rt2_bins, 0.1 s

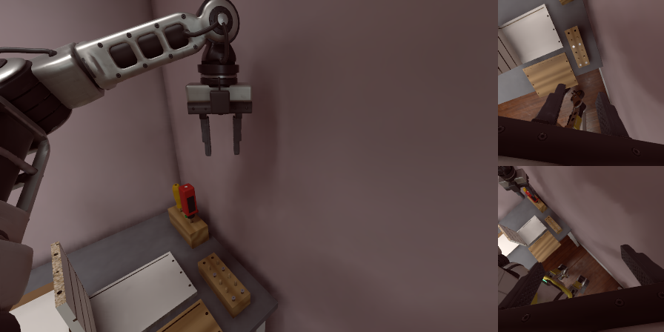R 262 -172 1538, 43 37 -83, 65 -76 0, 110. L 429 298 1211, -1 0 -100, 62 -78 -1, 45. Base. Head 31 27. Camera 118 48 1370, 77 46 -45, 52 -86 0

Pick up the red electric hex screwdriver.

0 128 128 128 128 128 128 0 128 128 128 128 128 128 151 128 128 128 128 128
